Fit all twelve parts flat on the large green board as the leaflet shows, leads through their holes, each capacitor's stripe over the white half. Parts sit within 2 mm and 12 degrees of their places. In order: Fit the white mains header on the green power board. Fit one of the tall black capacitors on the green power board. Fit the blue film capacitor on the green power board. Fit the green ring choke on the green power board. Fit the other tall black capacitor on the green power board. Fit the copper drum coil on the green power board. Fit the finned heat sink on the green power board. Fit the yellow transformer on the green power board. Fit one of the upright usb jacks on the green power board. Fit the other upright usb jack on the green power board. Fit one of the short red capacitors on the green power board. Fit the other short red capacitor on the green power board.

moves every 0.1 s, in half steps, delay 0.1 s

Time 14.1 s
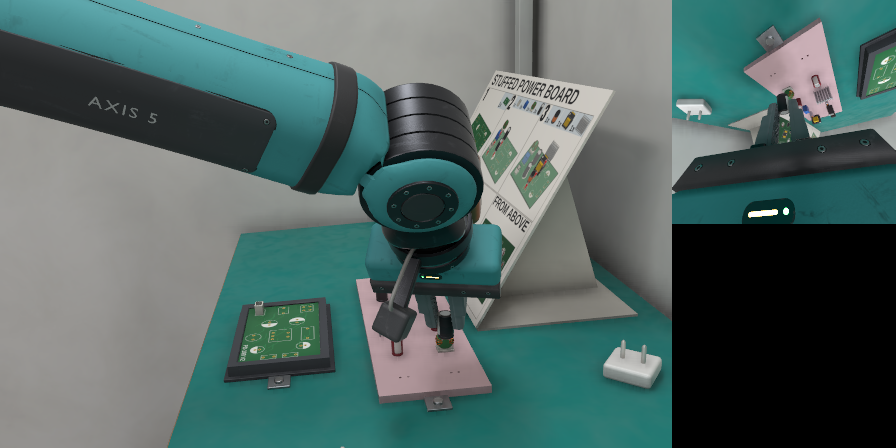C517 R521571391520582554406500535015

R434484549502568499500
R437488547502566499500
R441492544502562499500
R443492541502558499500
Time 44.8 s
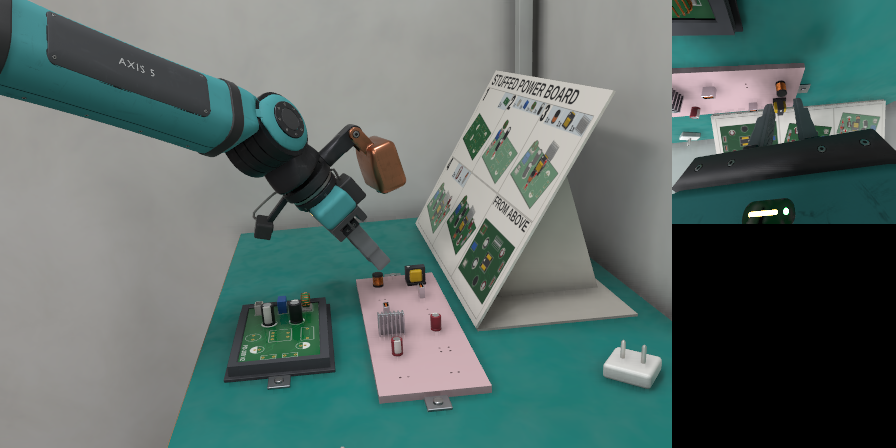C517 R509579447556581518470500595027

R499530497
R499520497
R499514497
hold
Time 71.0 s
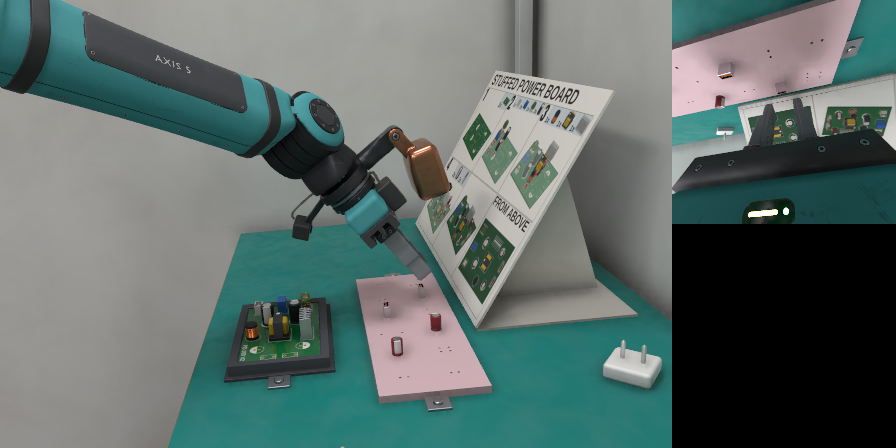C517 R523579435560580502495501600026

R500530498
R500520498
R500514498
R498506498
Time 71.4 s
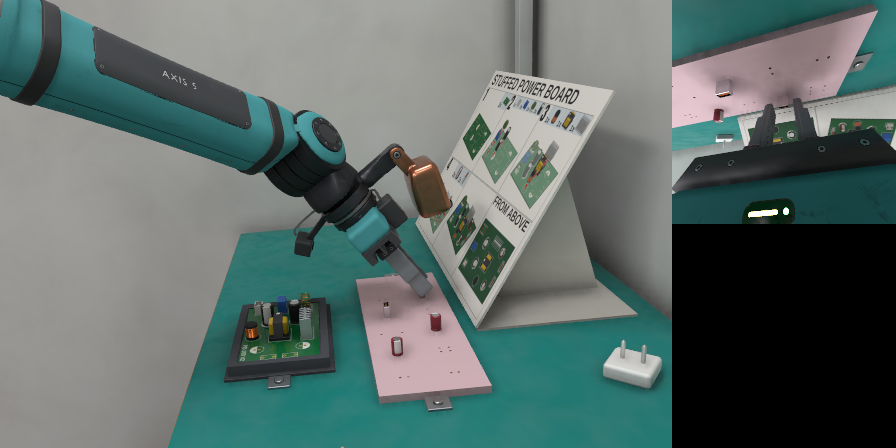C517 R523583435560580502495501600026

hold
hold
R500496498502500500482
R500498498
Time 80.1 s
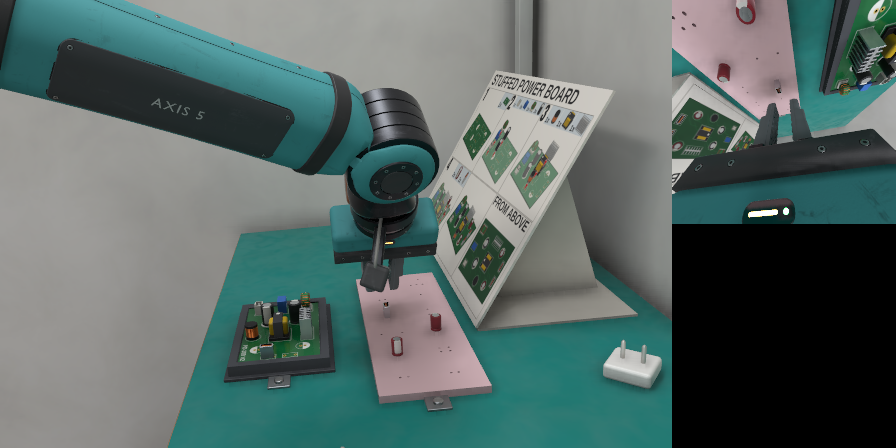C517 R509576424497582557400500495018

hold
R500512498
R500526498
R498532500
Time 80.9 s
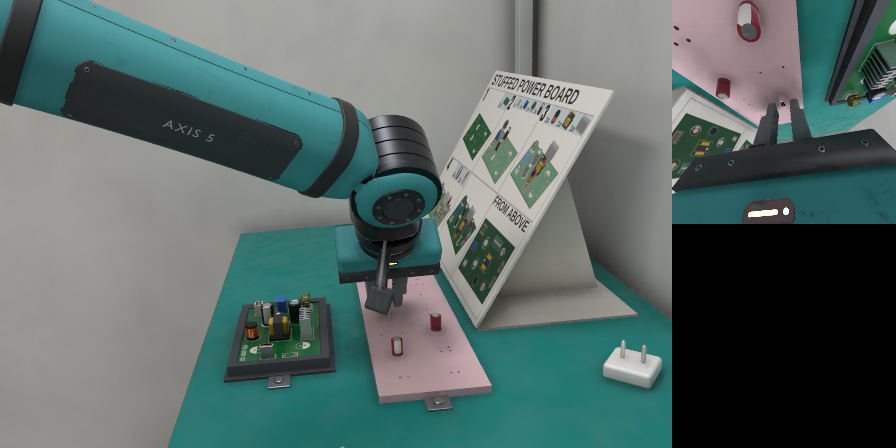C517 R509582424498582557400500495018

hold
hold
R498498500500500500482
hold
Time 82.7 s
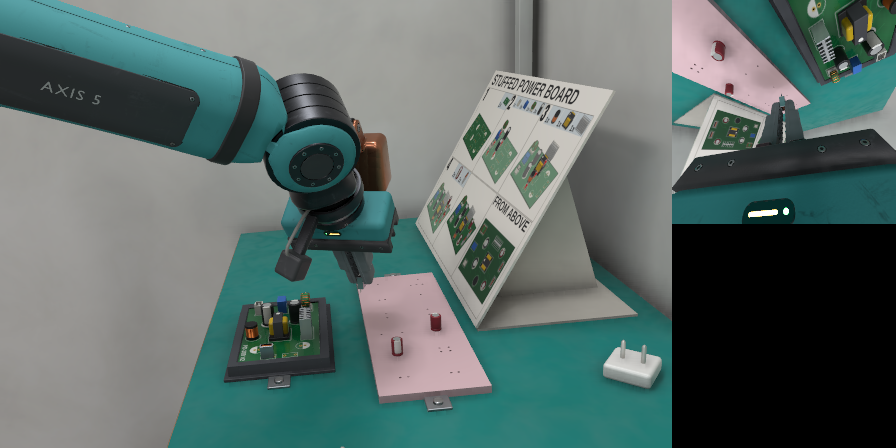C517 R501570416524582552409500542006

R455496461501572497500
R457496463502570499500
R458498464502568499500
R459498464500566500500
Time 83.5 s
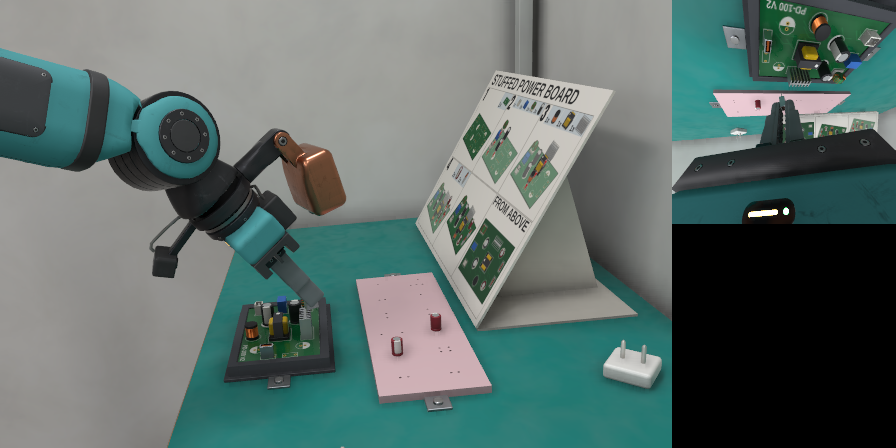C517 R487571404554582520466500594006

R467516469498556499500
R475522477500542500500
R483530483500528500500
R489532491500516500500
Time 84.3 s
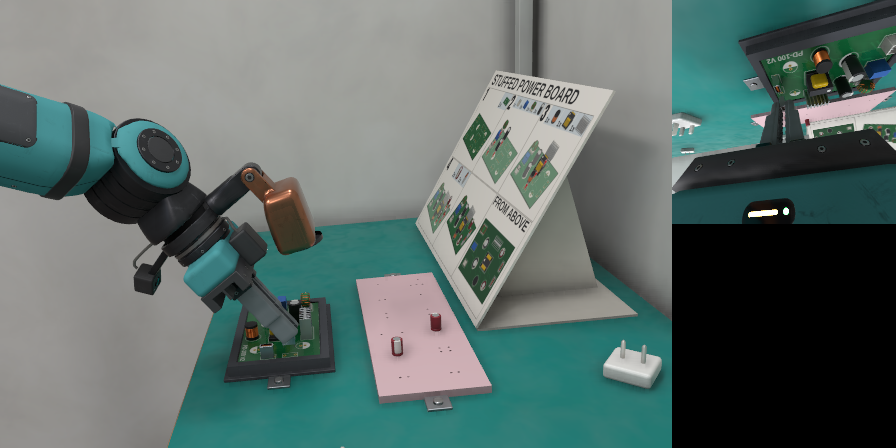C517 R482579400557582503495500600006

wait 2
R500502498
R500504498
R500506498
R498506498
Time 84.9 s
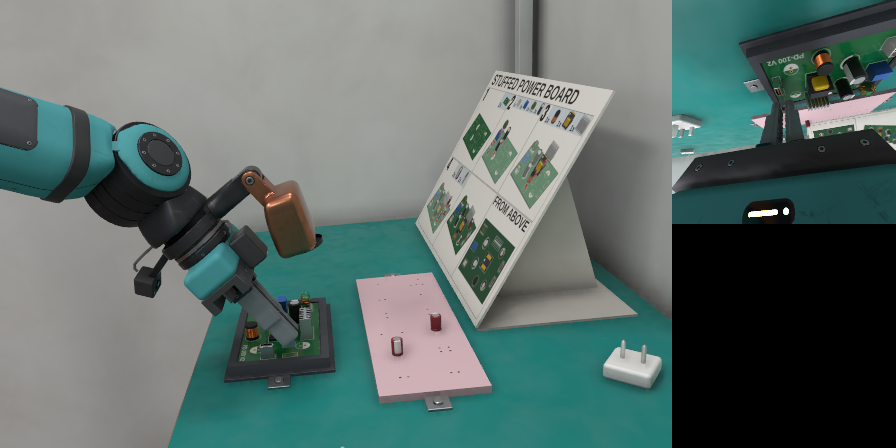C517 R482580400557582503495500600006

R498506498
R498506498
R498506500
R498508500
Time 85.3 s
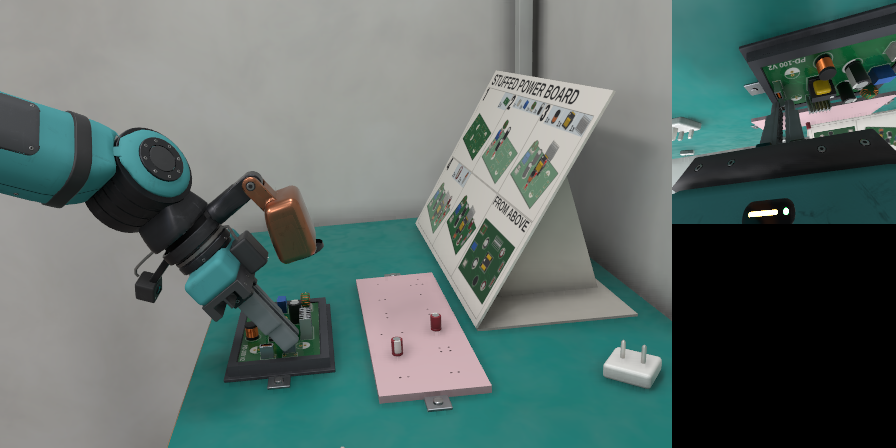C517 R482581400557582503495500600006

hold
hold
hold
R500500498500500500510
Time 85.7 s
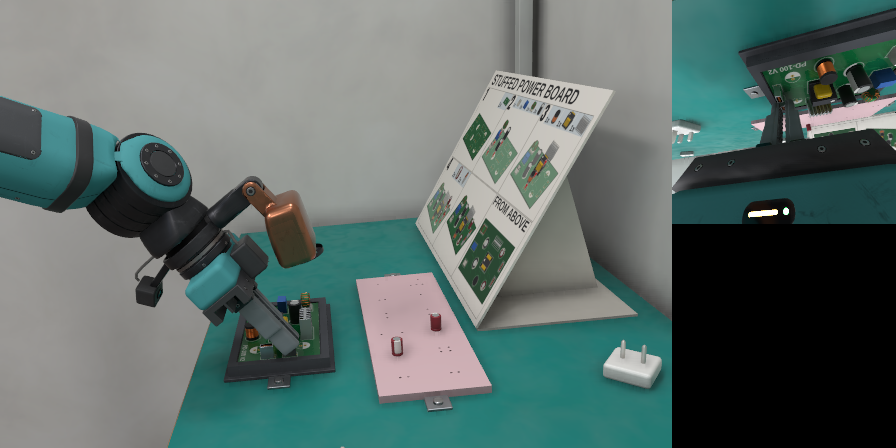C517 R482582400558582503495500600006

R500500498500500500507
hold
hold
R498496500
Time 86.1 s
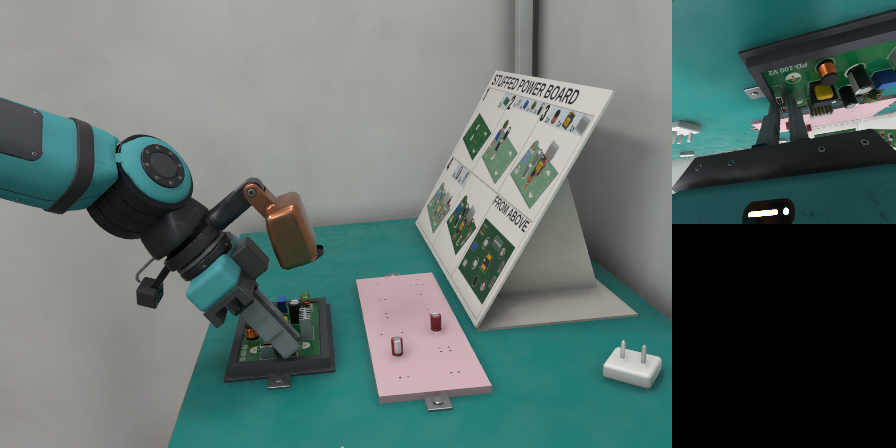C517 R482582400557582502495500600013

hold
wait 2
R498480498
R502462498
R520450497500506500500
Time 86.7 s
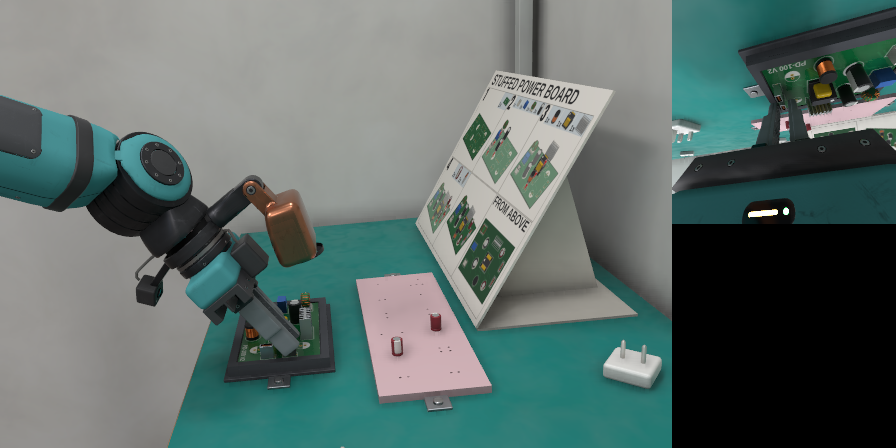C517 R482580400558582503495500600013

R542452496500512500512
R578464497500522502500
R606478495500528502500
R618494495500532502500
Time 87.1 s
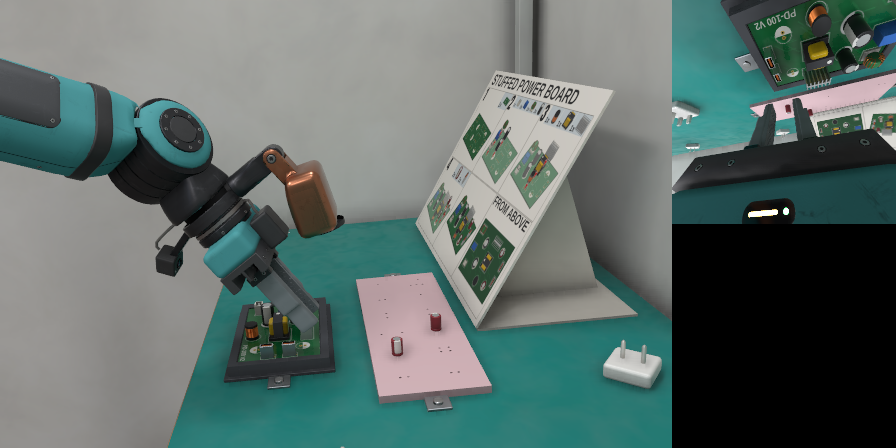C517 R493573400557582497505500600025

R612508494500530502500
R586516494500524500500
R560518496500516500500
R532510496
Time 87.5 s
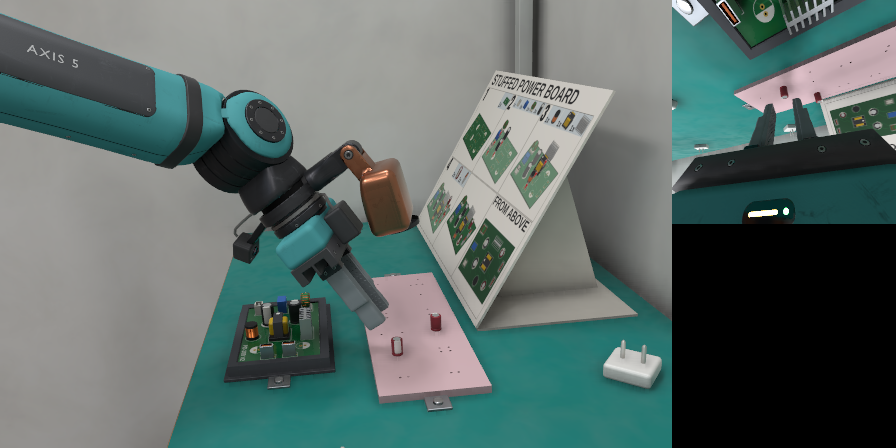C517 R509576399554583489520500598025

hold
hold
hold
hold
R500512498
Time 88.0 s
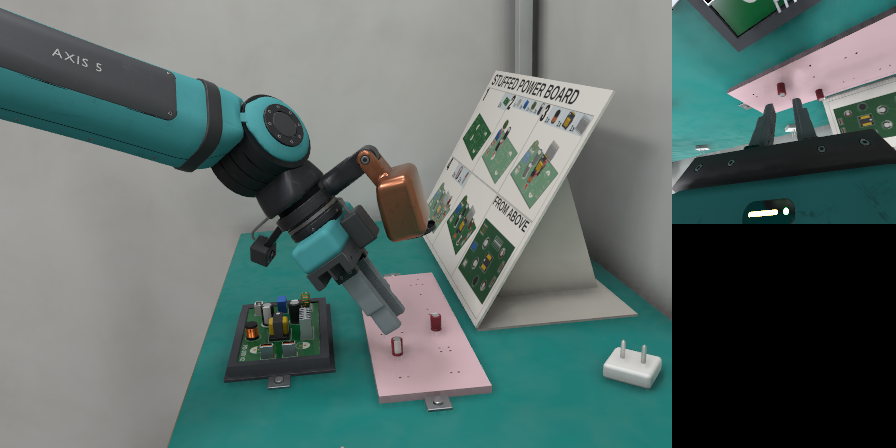C517 R510577399555583488521500598025

R500524498
R500532498
R498528498
R498522498
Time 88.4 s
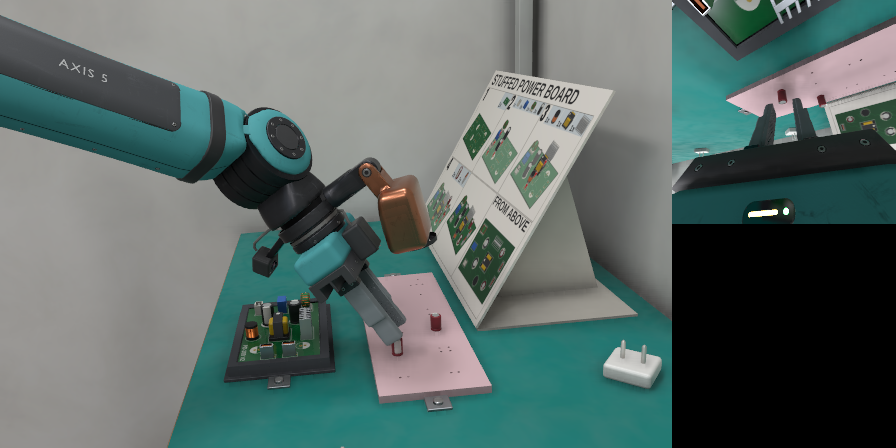C517 R511581399555583488521500598025

R498514498
hold
hold
hold
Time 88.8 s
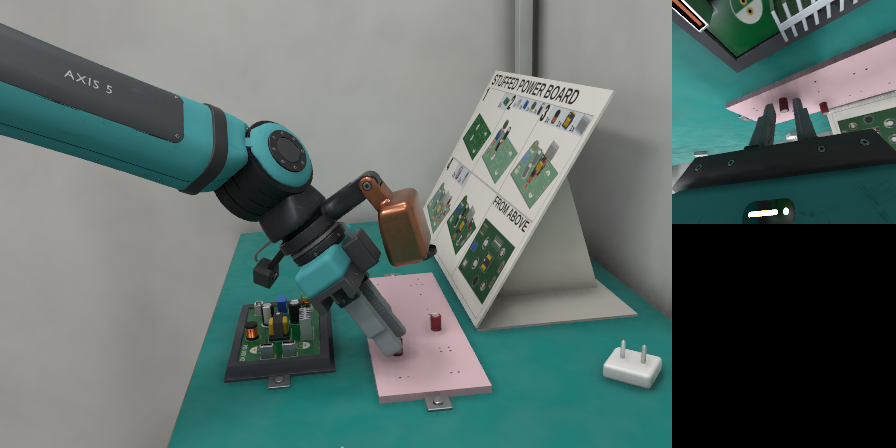C517 R510583399555583488521500598025

R500498500500502500482
hold
hold
hold
R498498498
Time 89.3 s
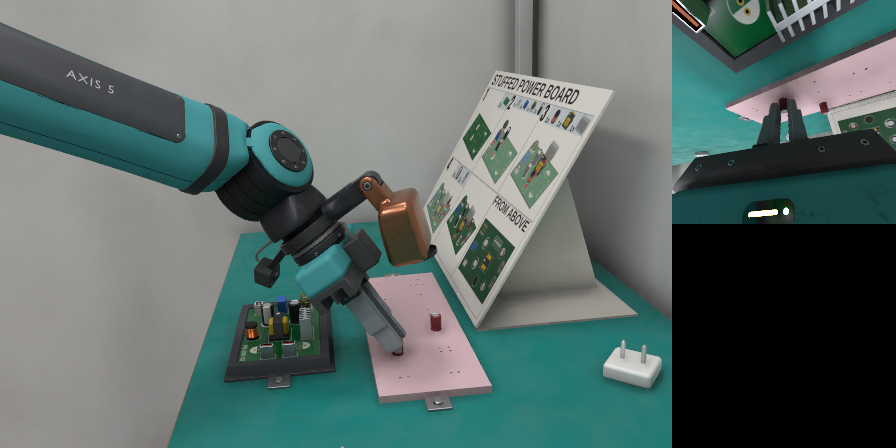C517 R510583399554583487522500598012

hold
R498498498500500500504
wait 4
R500474498
R498452498500498500500
R494434499502490500500
R486434501500478500500
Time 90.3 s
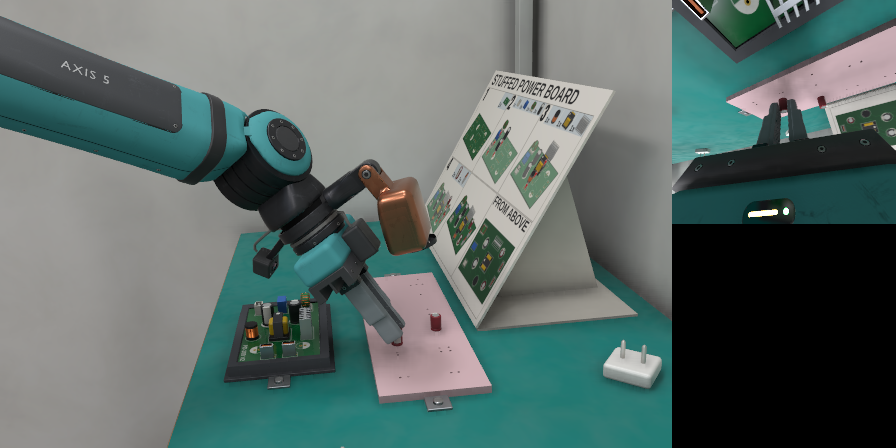C517 R510577399555583488520500598012

R478450502500462500500
R468466505500448498500
R462482506500436500500
R456490508502430500500
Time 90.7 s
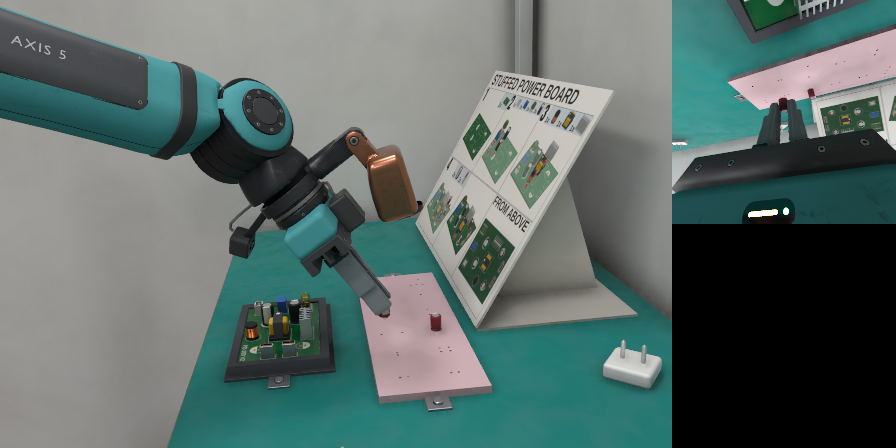C517 R506571400556583502494501600012

R455492509502426500500
R454494509502424498500
R456494509501424498500
R456498508500426500500
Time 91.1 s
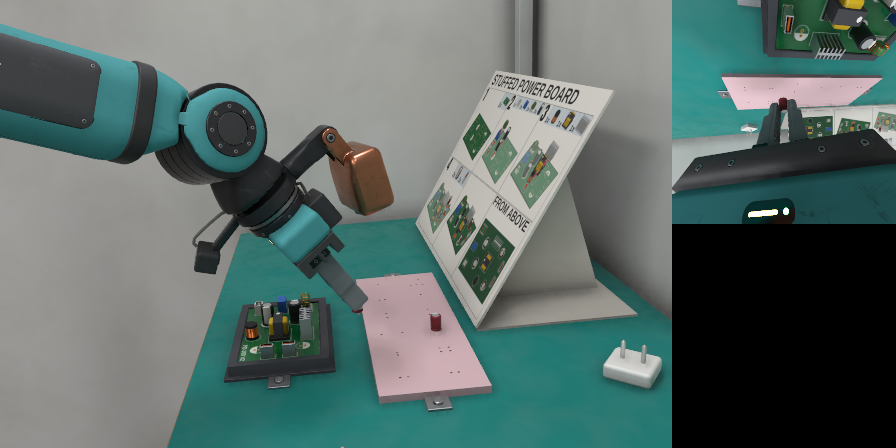C517 R499571401550583525453501589012

R456498511502426501500
R454500510502424501500
R454502511502424501500
R455502511503424500500
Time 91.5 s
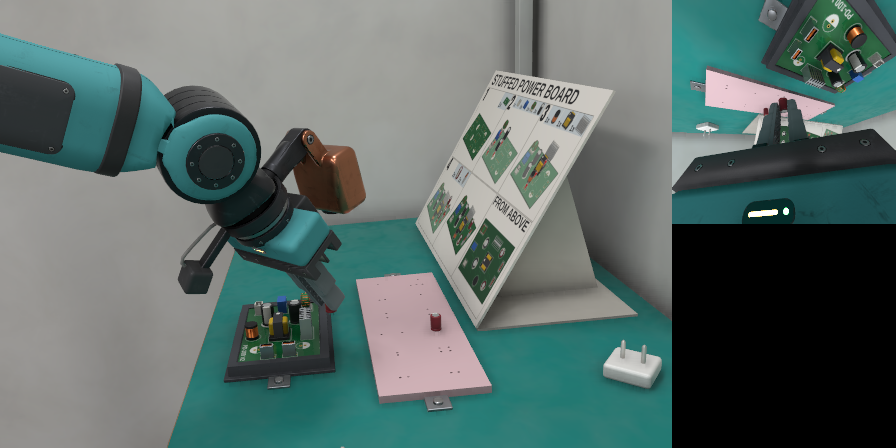C517 R491571403535583543421501561012

R459504509503430500500
R463506509503438501500
R472508507501454502500
R480512503500468500500
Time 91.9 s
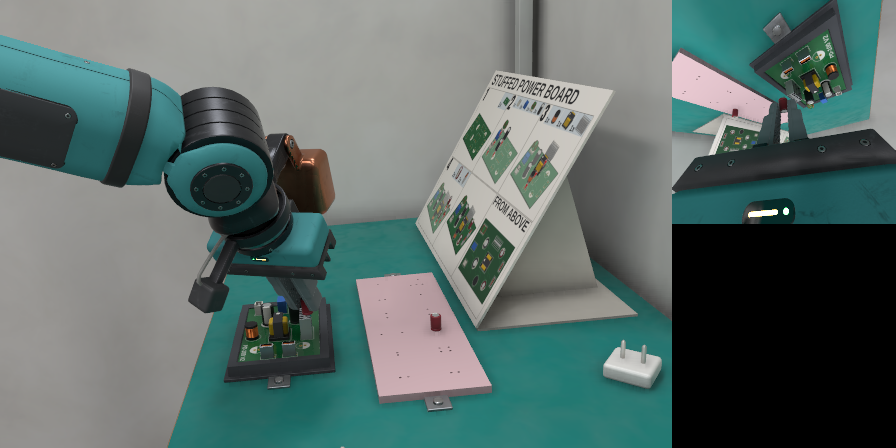C517 R486572405518583554405501530012

R488524502500482500500
R494534500
R498534499
R498524498
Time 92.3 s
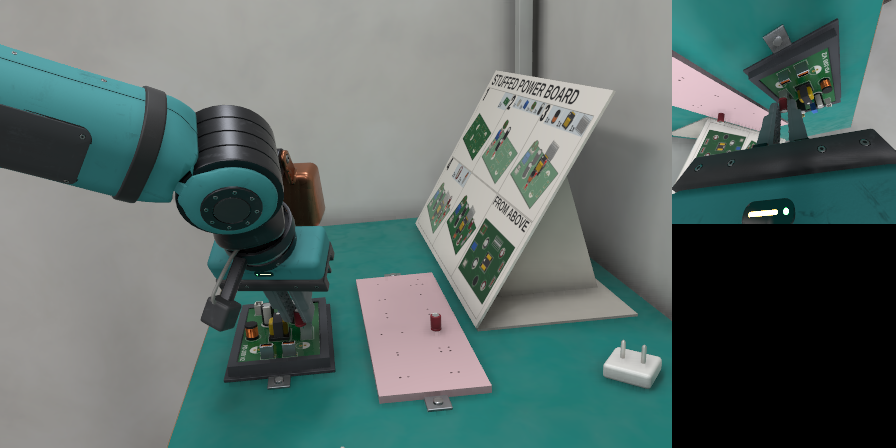C517 R484577405513583555402501522012

R498514498
hold
hold
hold
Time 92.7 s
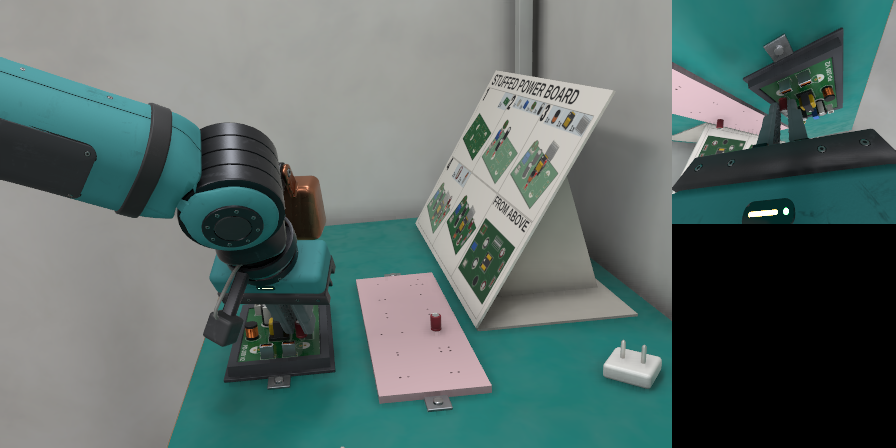C517 R484579405513583555402501522012

hold
R500500500498500500500
R500502500
R500506500
R498506498
R498506498
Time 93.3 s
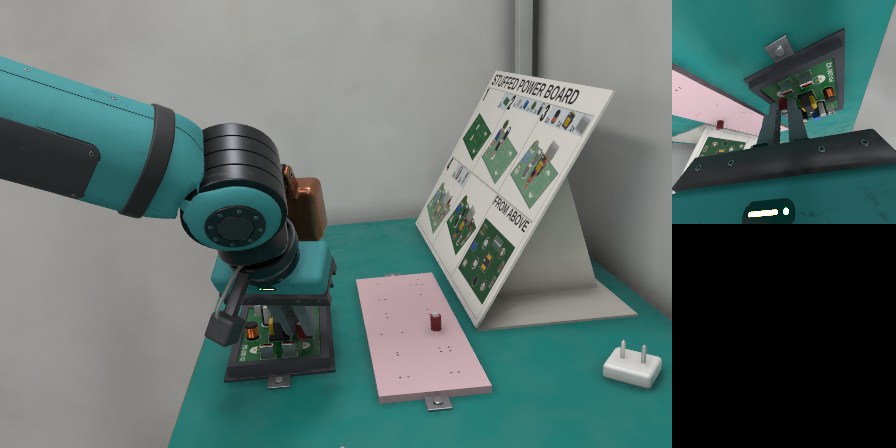C517 R484580405513583554402501522012

R498506498
R498506500
R500508500
hold
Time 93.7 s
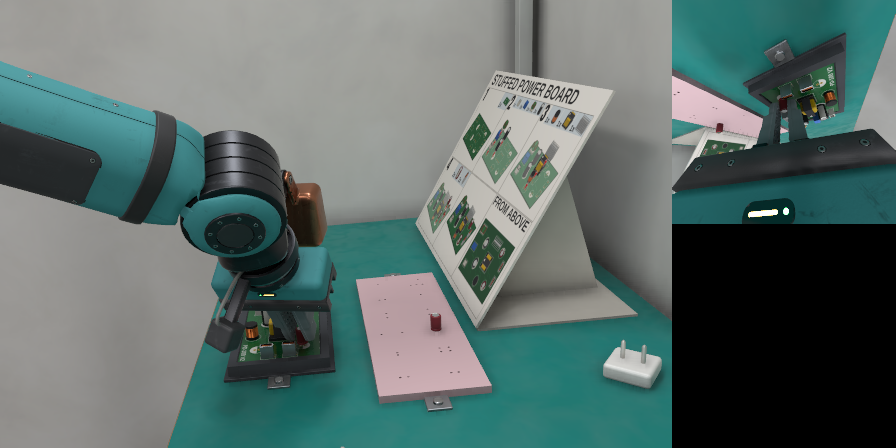C517 R484581405513583554402501522012

hold
hold
R498500498500500500510
R498500498500500500505
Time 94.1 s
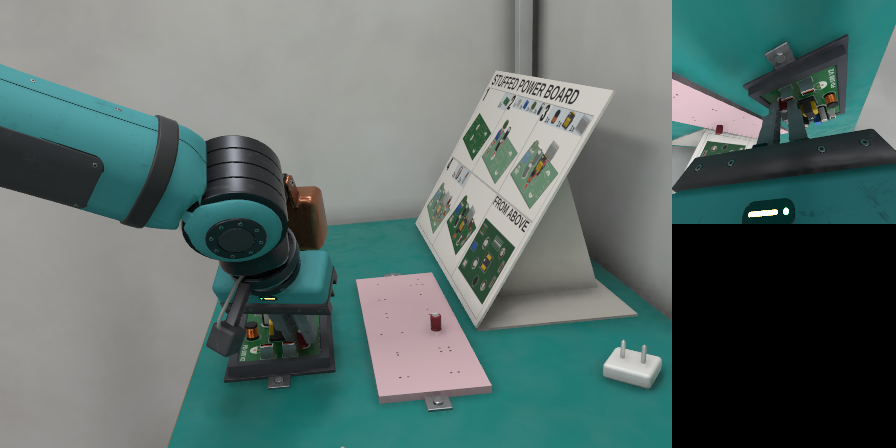C517 R484582405513583554402501522019

hold
hold
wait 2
R500476498
R500456498
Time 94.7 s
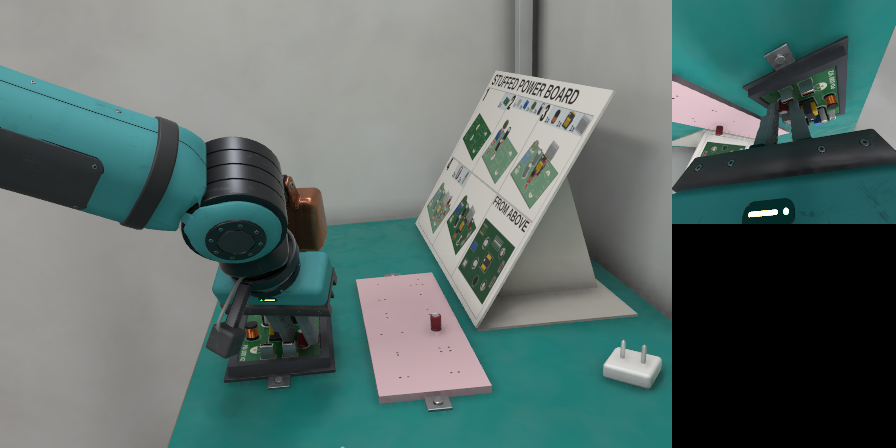C517 R484582405513583554402501522017

R498444498
R500450500500502500500
R511464502500510500500
R526476504500520500508
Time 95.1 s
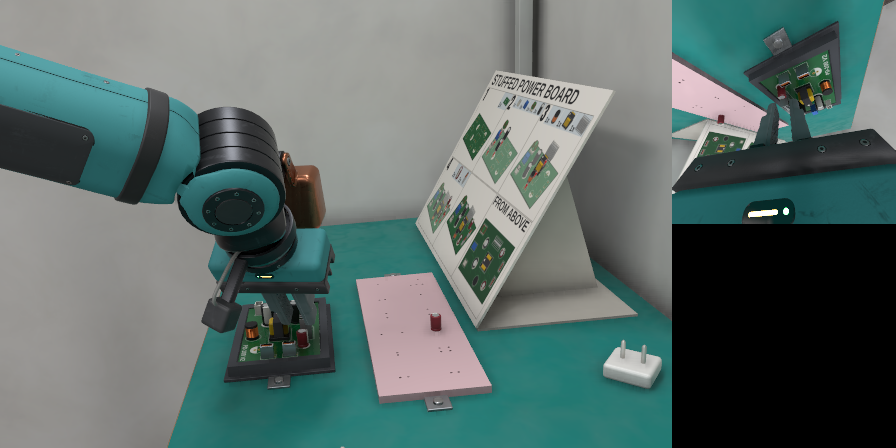C517 R484574405513583554403501523017

R543484508502534500500
R561488510502548499500
R576488513504558499500
R584490515504564498500
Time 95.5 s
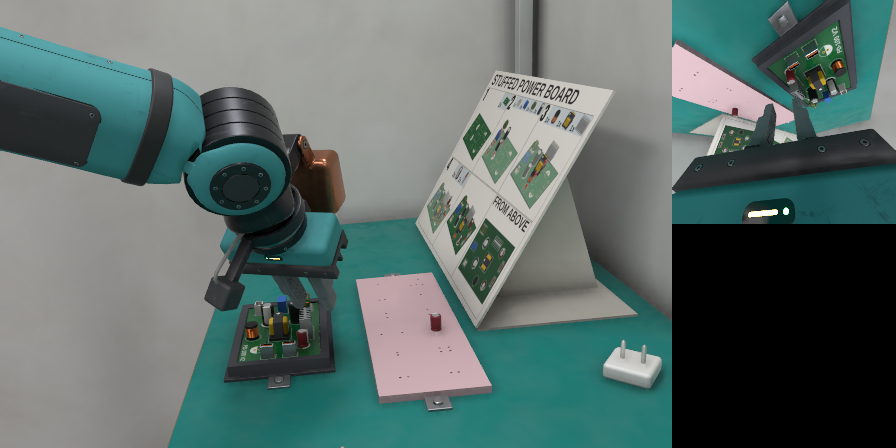C517 R492572406524583551409500542025

R589494515504568498500
R591496516502570496500
R592500517502572496500
R590502516502570496500
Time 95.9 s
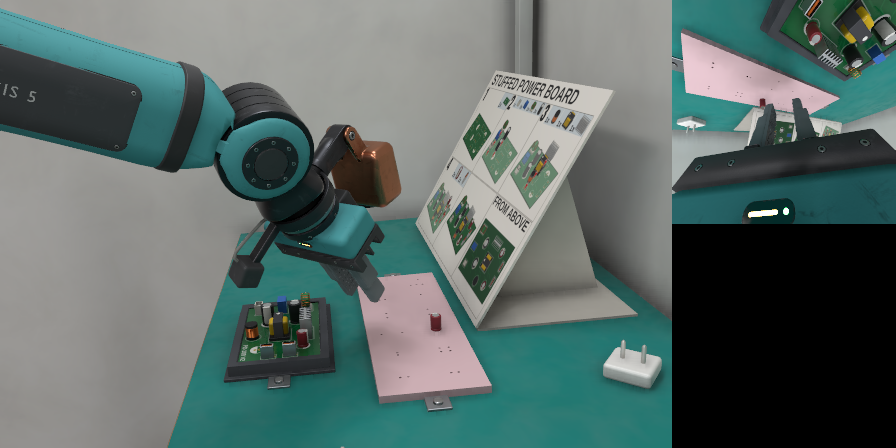C517 R507571409541582539431500573025

R584508516501564496500
R572514511501554496500
R552522509500540496500
R535524505502528496500
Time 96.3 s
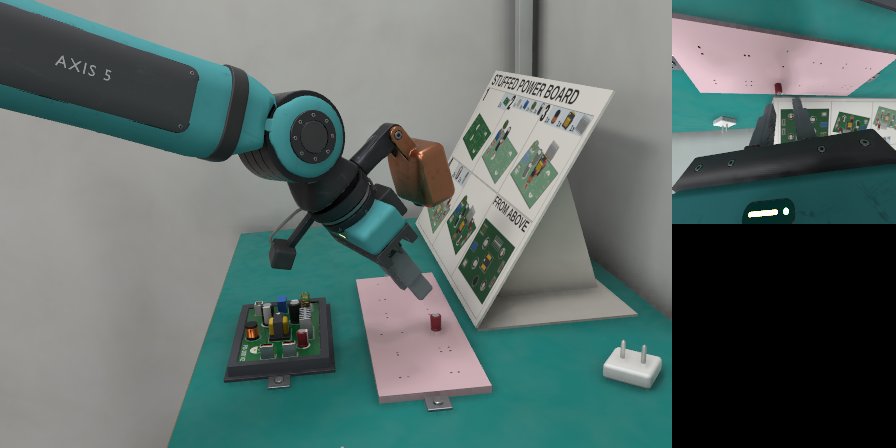C517 R520573411553582523460500592025

R519518501501516498500
hold
hold
R498500499
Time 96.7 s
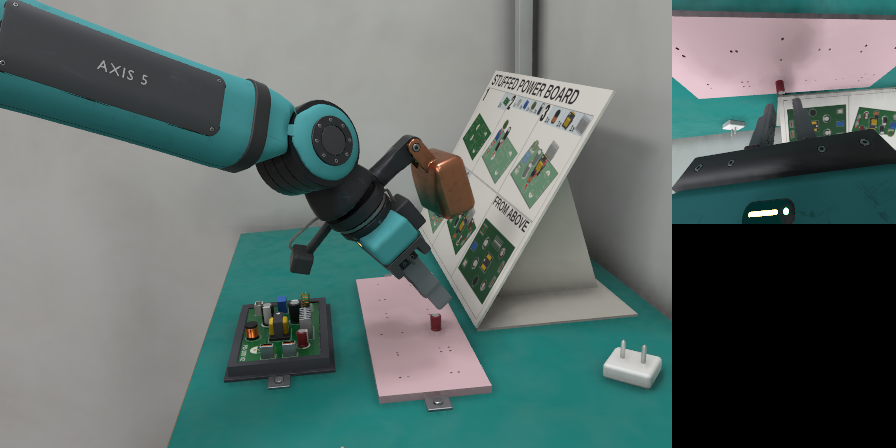C517 R524576412556581518469500595025

hold
hold
R499512497
R499524497
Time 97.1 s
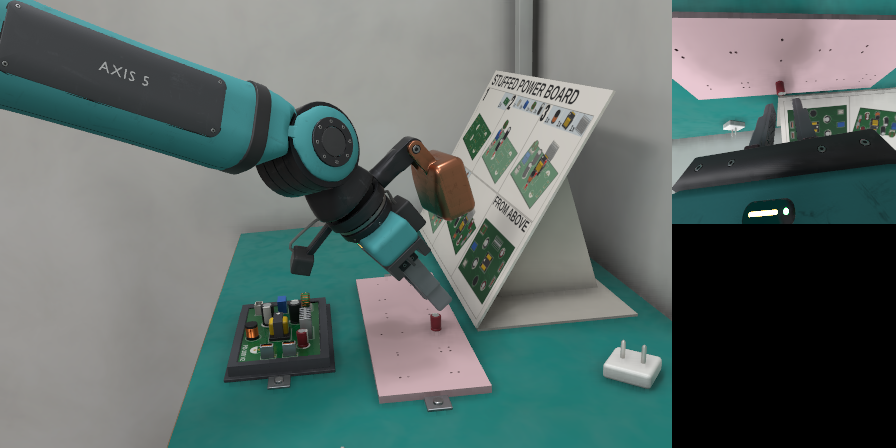C517 R524577412556581518469500595025

R499530497
R498526499
R498518499
R498514499
